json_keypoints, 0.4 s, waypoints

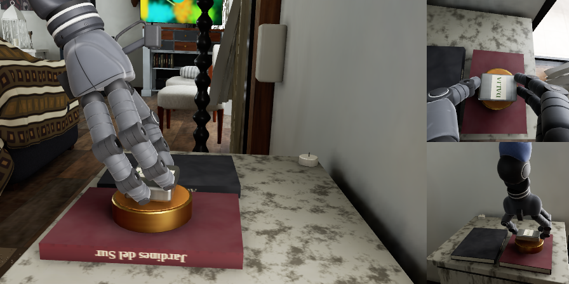R 359 -762 81, 31 -39 -87, -71 -70 6, 71, tips 0 -47 177, 15 42 178, -15 50 178. Camera 99 -1130 238, 67 69 -26, 73 -69 4
{"arm": {"points": [321.6, -714.8, 184.9, 391.1, -730.0, 78.2, 326.7, -793.8, 83.9], "thumb": [0.0, -47.1, 176.6], "index": [15.2, 42.4, 177.6], "middle": [-15.2, 49.9, 178.1]}}

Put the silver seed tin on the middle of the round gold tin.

{"arm": {"points": [321.1, -714.2, 177.6, 385.4, -734.6, 71.3, 331.3, -788.2, 76.2], "thumb": [0.0, -37.0, 175.5], "index": [15.2, 38.2, 177.7], "middle": [-15.2, 37.9, 177.1]}}
